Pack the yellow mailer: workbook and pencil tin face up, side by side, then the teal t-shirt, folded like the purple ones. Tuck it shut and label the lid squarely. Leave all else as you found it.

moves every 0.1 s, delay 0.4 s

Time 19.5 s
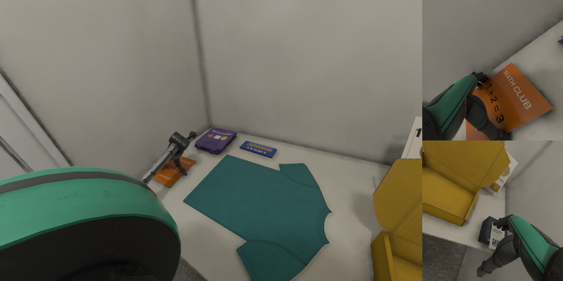C531 R616584182500600500575500566096t515488623i521606624m504606625r487607622l472604602e537509115 L441624391500600500584500446096t515524616i521381615m504378615r488382615l473390598e420590303 E549526

Lt500484506i500509504r500504501
Lm500506503l500501501
hold
L500501500
L500498500
L500494500i500510505r500503501
L500489500t499484506m501503501
L500486499
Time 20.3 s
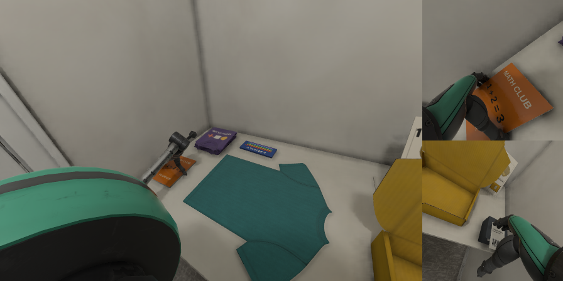C531 R616584182500600500575500566096t515488623i521606624m504606625r487607622l472604602e537509115 L441624391500600500584500446096t515523616i521382616m504380616r487382615l471388597e420590303 E549526

L501485499
L501485500
L500486501
L500488500t500485505m500502500r500504502
L500490499500499500500
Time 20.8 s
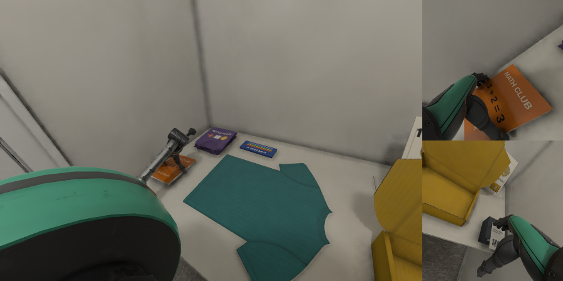C531 R616584182500600500575500566096t515488623i521606624m504606625r487607622l472604602e537509115 L441619390500600500584500446096t514523617i521382617m504381617r488382614l472389597e420589304 E549526

L500492500
L500494500i499511504r501506502
L500496500
hold
hold
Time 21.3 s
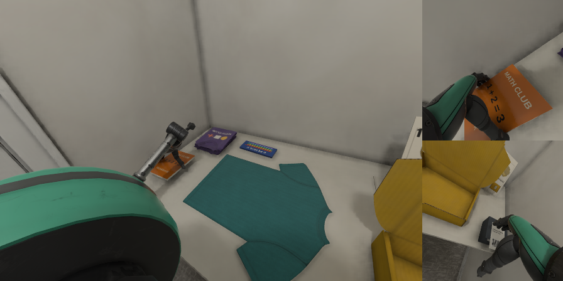C531 R616584182500600500575500566096t515488623i521606624m504606625r487607622l472604602e537509115 L441613390500600500584500446096t515523617i521381617m504381617r488382615l472389597e420588305 E549526

hold
L508498497500504500500
L518496494500508500500
L528494490500512500500
L536492488500515500500e499499500
L538492487500517499500e499498501
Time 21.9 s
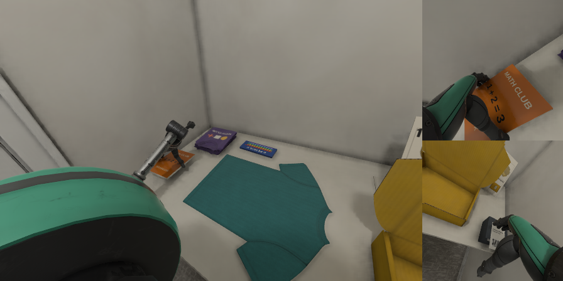C531 R616584182500600500575500566096t515488623i521606624m504606625r487607622l472604602e537509115 L441612390500600500584500446096t515523617i521382617m504381617r488382615l472389597e420588305 E549526

L537492487500517499500
L536493486499517499500
L536493486499517500500
L534494485500518500500t499485505i500510504m500501500r500506503
L532495484500517499500
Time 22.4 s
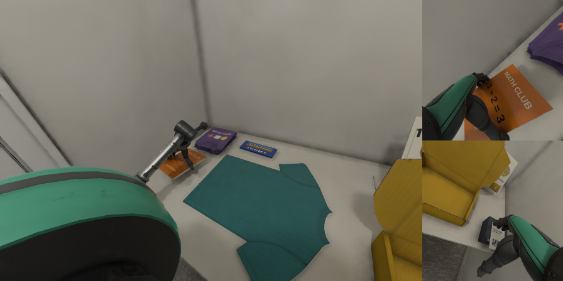C531 R616584182500600500575500566096t515488623i521606624m504606625r487607622l472604602e537509115 L458609384500600500568500426096t515523617i521382617m504381617r488382615l472389597e420588305 E549526

L530496482500517499500e499499501
L530496482500517499500r500507503e498498501
L528497482499517499500
L528497482499517499500
L527498482500517500500t498486505r501508503
